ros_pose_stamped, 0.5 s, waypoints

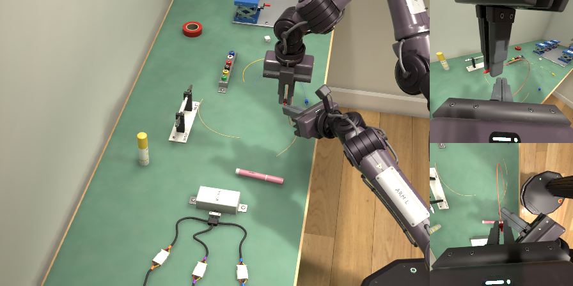R 332 -402 205, 0 0 -100, -71 70 0, 8. L 315 -405 157, 9 -94 -34, -99 -10 1, 0. Camera 1205 608 1305, -40 -61 -69, -83 55 0
right_pose: {position: {x: 0.3324, y: -0.4017, z: 0.2047}, orientation: {x: 0.386, y: -0.923, z: 0.001, w: 0.000}}
right_gripper: {position: 0.0081}
left_pose: {position: {x: 0.3149, y: -0.4054, z: 0.1573}, orientation: {x: 0.609, y: -0.547, z: 0.425, w: 0.387}}
left_gripper: {position: 0.0000}

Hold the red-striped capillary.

right_pose: {position: {x: 0.3322, y: -0.4017, z: 0.2047}, orientation: {x: 0.385, y: -0.923, z: 0.001, w: 0.000}}
right_gripper: {position: 0.0000}
left_pose: {position: {x: 0.3152, y: -0.4053, z: 0.1573}, orientation: {x: 0.609, y: -0.548, z: 0.426, w: 0.384}}
left_gripper: {position: 0.0030}
